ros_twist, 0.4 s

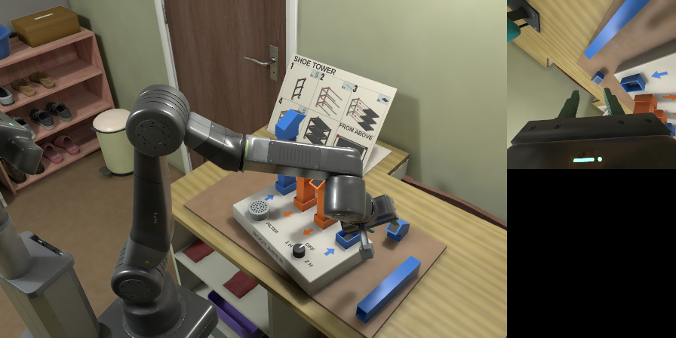R 387 -466 207, 63 -21 -75, -34 79 -51, 46. Base. Camera -361 -626 956, 65 44 -62, 53 -85 -5

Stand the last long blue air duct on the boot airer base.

twist: {linear: {x: -0.058, y: -0.085, z: -0.183}, angular: {x: 0.98, y: -0.48, z: -1.08}}
gripper: {position: 0.046}
cmd_vel: {linear: {x: 0.000, y: 0.000}, angular: {z: 0.000}}
